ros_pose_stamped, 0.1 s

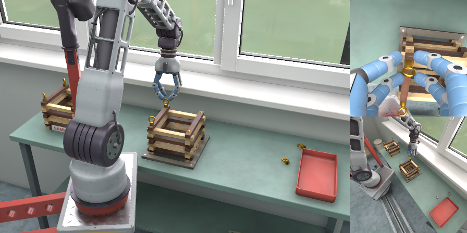R 525 419 888, -4 -15 -99, 96 -27 0, 15, tips 18 -16 146, 18 15 146, -18 16 147, -18 -15 147. Base. Camera 484 -894 1584, 5 86 -52, 100 -5 0
pose: {position: {x: 0.5252, y: 0.4187, z: 0.8876}, orientation: {x: 0.793, y: 0.604, z: -0.063, w: 0.047}}
gripper: {position: 0.0145}
thumb: {thumb_x: 0.0184, thumb_y: -0.0155, thumb_z: 0.1465}
index: {index_x: 0.0184, index_y: 0.0150, index_z: 0.1464}
middle: {middle_x: -0.0184, middle_y: 0.0155, middle_z: 0.1471}
ring: {ring_x: -0.0184, ring_y: -0.0149, ring_z: 0.1467}
base: {forward: 0.0000, left: 0.0000, turn_left: 0.000}

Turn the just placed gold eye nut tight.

pose: {position: {x: 0.5162, y: 0.4190, z: 0.8876}, orientation: {x: 0.623, y: 0.777, z: -0.056, w: 0.067}}
gripper: {position: 0.0142}
thumb: {thumb_x: 0.0184, thumb_y: -0.0154, thumb_z: 0.1464}
index: {index_x: 0.0184, index_y: 0.0149, index_z: 0.1465}
middle: {middle_x: -0.0184, middle_y: 0.0156, middle_z: 0.1472}
ring: {ring_x: -0.0184, ring_y: -0.0155, ring_z: 0.1468}
base: {forward: 0.0001, left: 0.0000, turn_left: 0.000}
